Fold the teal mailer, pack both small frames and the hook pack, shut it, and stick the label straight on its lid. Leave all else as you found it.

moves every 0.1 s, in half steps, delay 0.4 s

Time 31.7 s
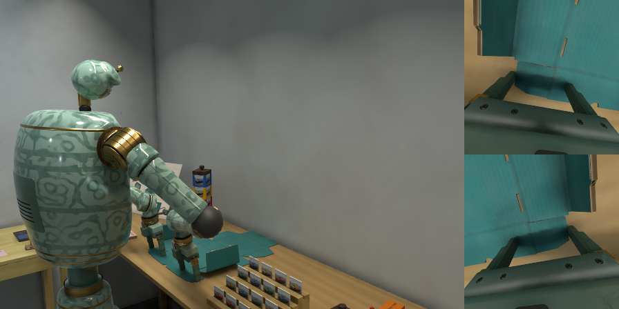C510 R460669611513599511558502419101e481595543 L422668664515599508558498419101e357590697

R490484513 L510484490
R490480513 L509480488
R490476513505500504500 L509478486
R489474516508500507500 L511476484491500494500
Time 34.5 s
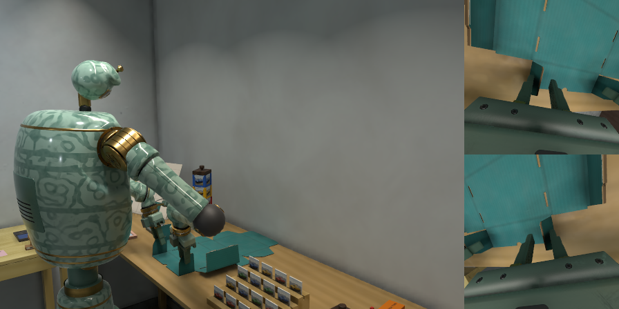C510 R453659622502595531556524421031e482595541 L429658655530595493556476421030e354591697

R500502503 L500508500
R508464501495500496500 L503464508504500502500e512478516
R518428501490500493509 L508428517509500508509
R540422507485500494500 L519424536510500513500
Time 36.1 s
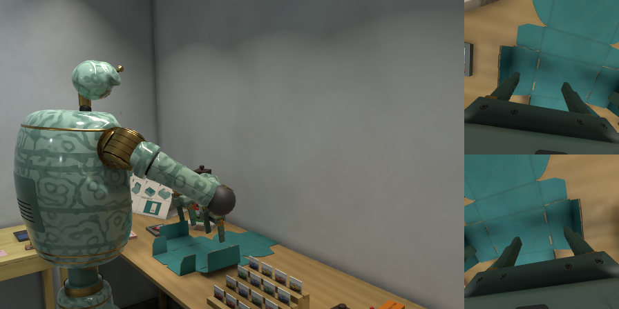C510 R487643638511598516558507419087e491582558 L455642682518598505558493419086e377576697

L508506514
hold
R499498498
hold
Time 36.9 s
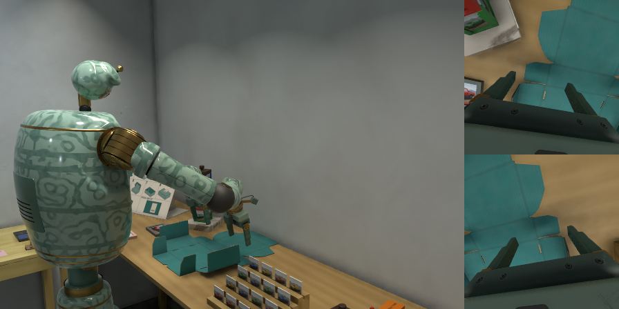C510 R506648642513598516558506419100e490583562 L466647698519598508558495419100e385577691

R503580500 L499578498
R498554501e485514516 L499554496
R495528504 L501528492
R492510509 L507510490
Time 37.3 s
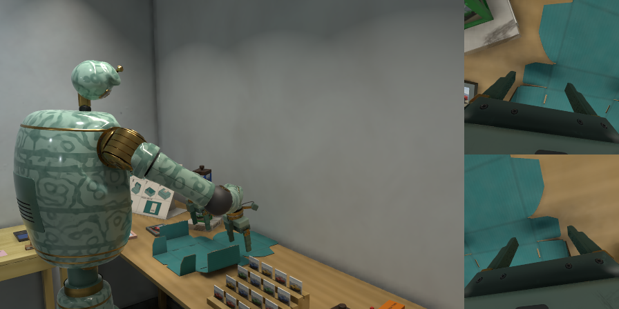C510 R506659643513598516559506419100e486588565 L466658698519598508559495419100e388582685

R488504511 L509506486
R490504513 L511504484
R493502508500500500500 L506502491500500500500
R493498508494498495500 L504498495508500507500
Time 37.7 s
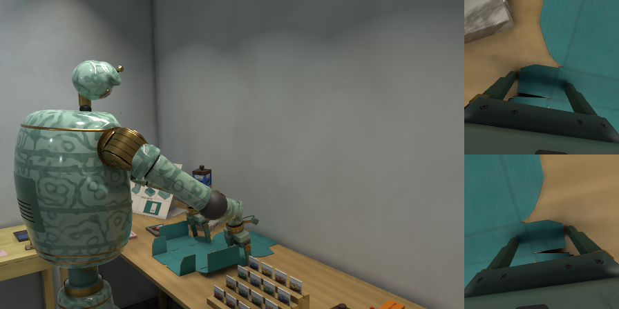C510 R506669643514598516559505419100e484590568 L466668698519598508559496420101e392584678

R493494508484498489500 L504496495517500512500
R493492508482500486500 L505494494521500514500
R493490508483500488500 L505492494518500514500
R493488510490498493500 L507490492510500507500
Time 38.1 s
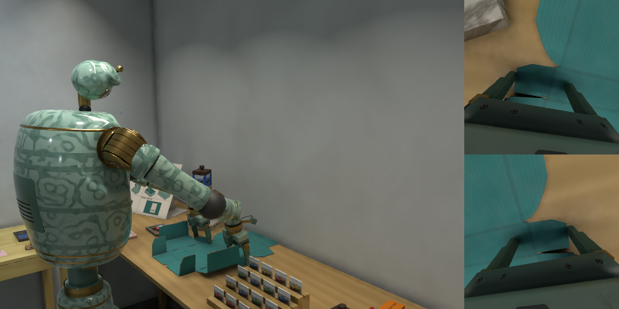C510 R505669644515598514559502419101e483590571 L467668696518598510559498420101e394583675

R493484510 L507484490
R490480513 L506480488
R488476511504500502500 L508476487
R487474512508500507500 L511476484494500495500
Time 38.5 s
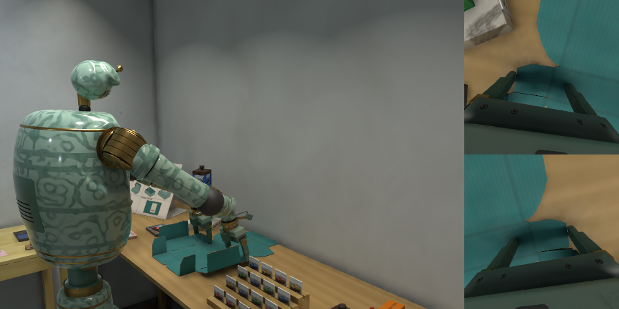C510 R505667644525597500558485420100e482589577 L467666696507597523559515421100e400581669

R488476514512500509500 L512476483488500491500e486490531
R491486512
R493496508505500504500 L504496492495500496500
hold
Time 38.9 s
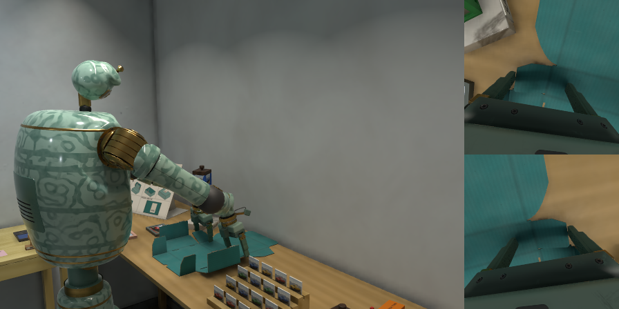C510 R504662646525597501559485420101e483588577 L468661694507597524559515421101e397581674

hold
R508516487502500503500 L490516510496500498500
R518532471506500505500 L478532527494500495500
R520544473513500510500 L479542526487500490500
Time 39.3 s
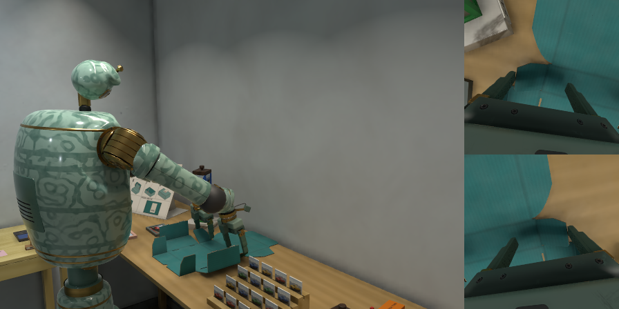C510 R503660647523597504559490420101e484587575 L469659693510597520559510420101e396579676

R509540486518500514500 L488542514482500486500
R497522500516500511500 L499524498486500488500
R491500512509500506500 L508500487492500493500
R488484514508500504500 L511484484495500496500
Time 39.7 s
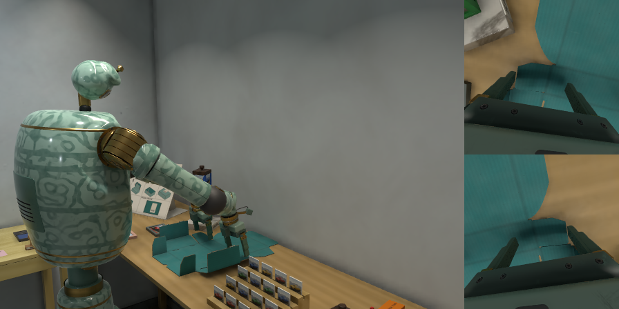C510 R506664644520598507559494420100e484589571 L467664697513598517559506420100e393582678

R491472512509500506500 L510472487491500494500
R492464509513500510500 L507464490487500490500
R491460512518500514481 L508462487482500486481
R488462514522500516500 L511464484478500484500
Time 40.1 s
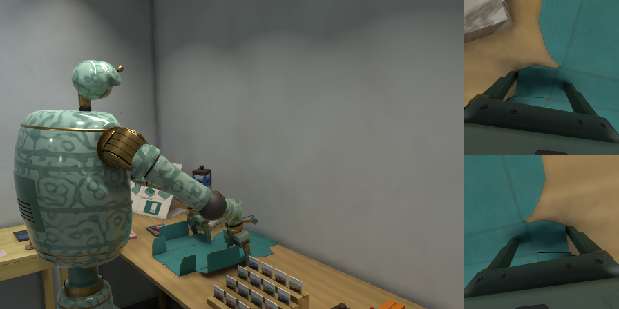C510 R505668644513598517559506420100e484590568 L467667696520598508559494420100e391584679

R483468520521500514460 L518468477479500486460
R477488530506500505463 L524488469494500495462
R470508540494500495475 L528508461505500504478
R466520545498500497500 L532522456501500502500
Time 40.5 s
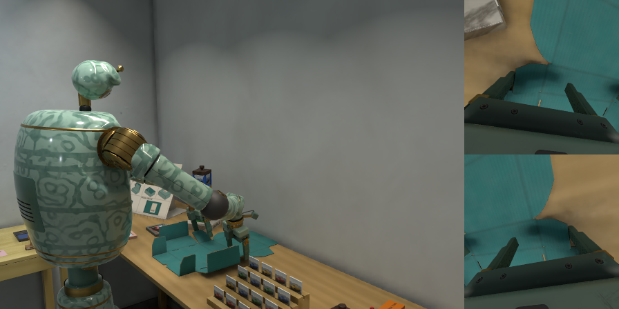C510 R504660647505596528558520421082e486588562 L469659694527596497559481421082e385583686

R466528545508500507494 L532528456494500495494
R476536531509500508500 L524534465491500492500
R484538519508500507500 L515542474492498493500
R496526508504500502500 L505538486
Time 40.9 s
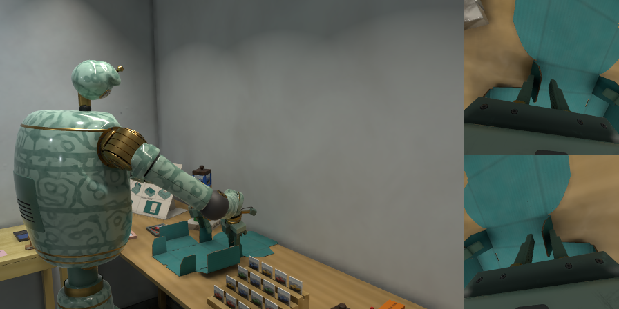C510 R498659654503595531558524422031e484590568 L474658687530595493558476422030e390583680

R500504500e507496500 L498518497
R501464492493500498500e521478494 L492466503501500504500
R504428482482498496510 L482432506505502514510e478476557
R515428466468498491500 L462428516514498525500e484464555
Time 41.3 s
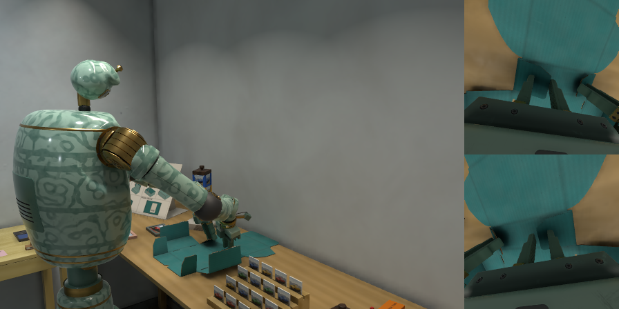C510 R494666660498593536556531423024e480593572 L479664680533594489557471423024e396584672

R527448452459498488510 L442444529519494536510
R535464446453498488500 L433458538522492539500
R533472448455500486500 L435468536522492539500
R520482467470500490500 L455480524515496526500
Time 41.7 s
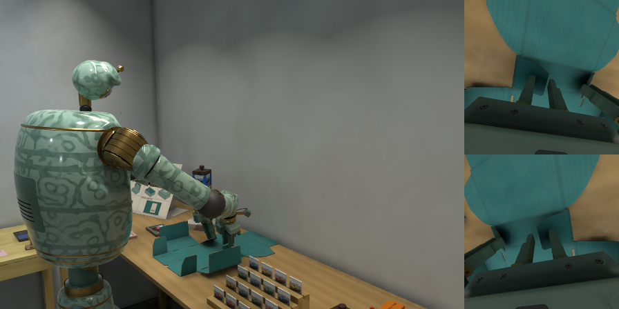C510 R495656657500596528558523422034e485587572 L476656681527596492559477422034e392581681

R508492487
hold
hold
hold
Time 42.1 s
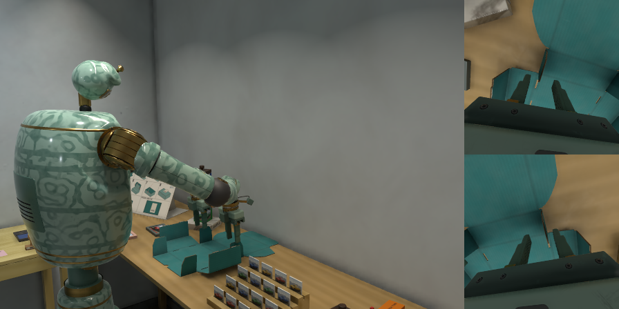C510 R501650647509600497559492420044e487580578 L463648688501600508565505424044e392576685

R506534498500498500495 L500522500500498500497
R510566497500498500482 L501548502500498500496
R506568501 L503558500
R501552504 L503550500
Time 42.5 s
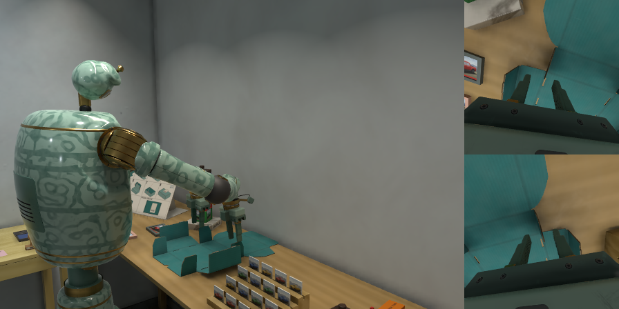C510 R501649646510599495559490420044e487580578 L462648689499600509565508424044e392575685

R500528503 L500530500
R498508501502500499474
L500500500
hold
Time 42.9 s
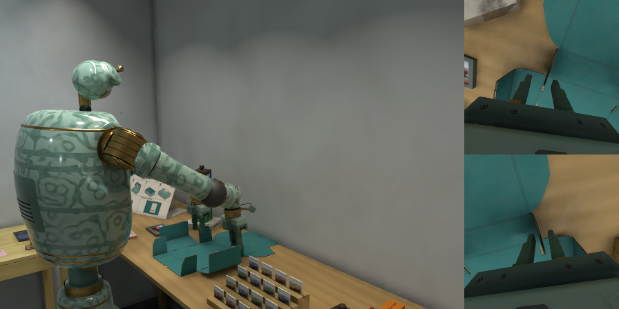C510 R503661646510599494560490420026e482585582 L463658689498600509566508425040e396579677

hold
R499498498500500497500 L499498498500500500497
R496496498509500486500 L500498497
R490494497520500473500 L500500497500500500496
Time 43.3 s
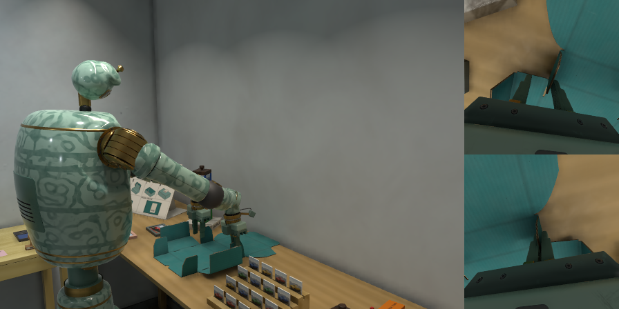C510 R503664647510599495560490420002e481585583 L463660689499600509566508425040e396580676

R489492496526500468500 L502498496
R488492494528498467500 L500498497502500499497
R488494494526498465500 L502500499
R487496492526500465500 L502500499500498500497
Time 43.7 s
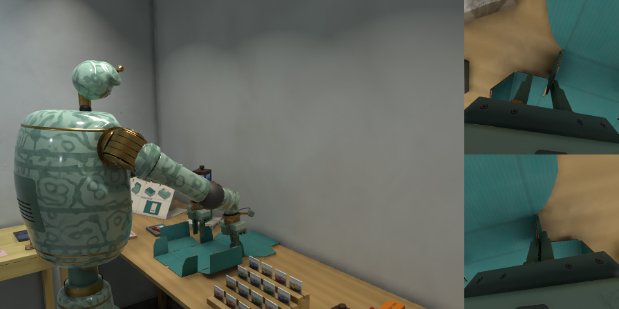C510 R502663646518598499559489420002e483587577 L463660689498600509566508425035e396580676

R488496491526500465500
R488498491526500465500e489522466 L500498497500500500500
R488498491526500465500e487522472 L500500497
R488500491524500469500 L502500499500500500471
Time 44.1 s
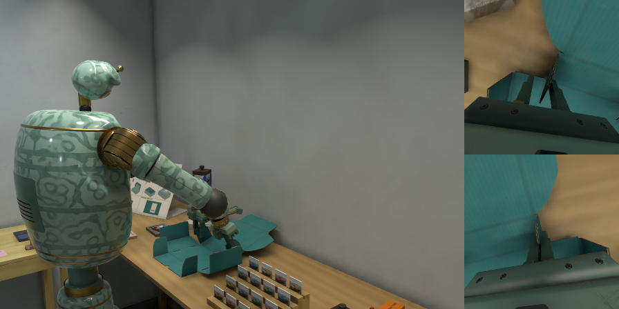C510 R500661645542589518556490418002e484590566 L463660689499600509566508425029e397580675

R494500495516500481500
R504502492
hold
R507502492500502493500
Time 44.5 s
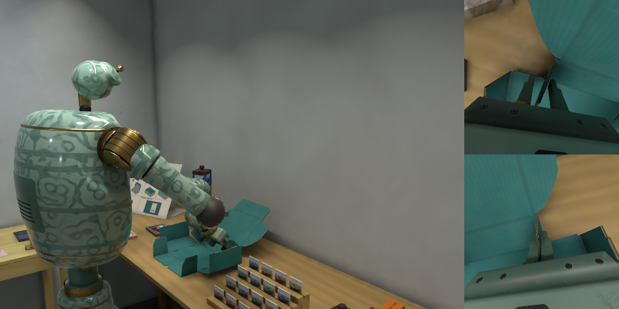C510 R497660644562571534554492416002e481596560 L464660688499600509566507425015e397580675

R507502492
hold
hold
R507502492498502494524 L492498506
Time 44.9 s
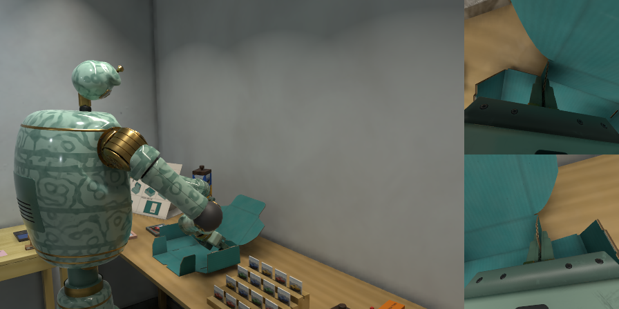C510 R496660644564567537555495416002e481596559 L465660687500600509565507424002e397580675

hold
hold
R500500500
R488486491491500512500 L502500499507502492500
R467462472474496535500 L501502494518504477500
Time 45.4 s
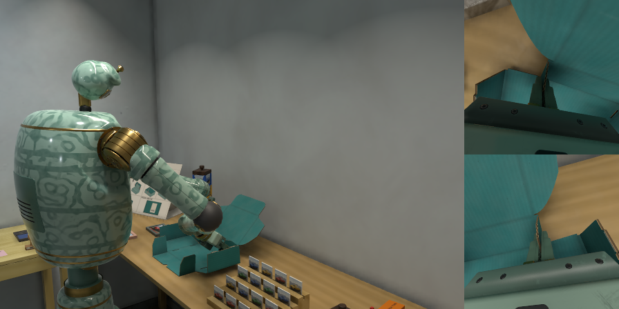C510 R497660643565567537554494416026e481596558 L464660688499600509566507425002e397580675

R454446462462488549504e541452484 L496504491525504466500e436514565
R452444463457474550500 L490504490526502465500
R463454470462458539500 L490504490526502465500
R473472478468440524500 L490506490526502465500
